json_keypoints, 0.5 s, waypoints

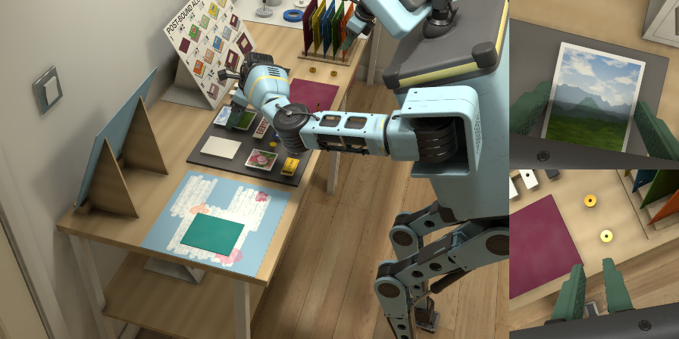R 413 -360 146, 36 -6 -93, -16 -99 1, 20. L 660 -11 35, 37 2 -93, 6 -100 1, 91. Base. Camera 25 1365 1144, 29 -69 -66, -93 -38 -1
{"right": {"points": [370.1, -352.0, 257.5, 416.7, -339.8, 145.7, 410.2, -379.6, 146.0]}, "left": {"points": [616.4, -12.4, 146.7, 663.4, -66.1, 35.3, 657.0, 45.0, 34.6]}, "base": [0.0, 0.0, 0.000]}

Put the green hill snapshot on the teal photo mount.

{"right": {"points": [370.1, -352.0, 257.4, 416.7, -339.9, 145.7, 410.2, -379.7, 145.9]}, "left": {"points": [609.6, 11.1, 174.3, 656.5, -39.7, 63.0, 650.6, 65.3, 62.2]}, "base": [0.1, 0.2, 0.000]}
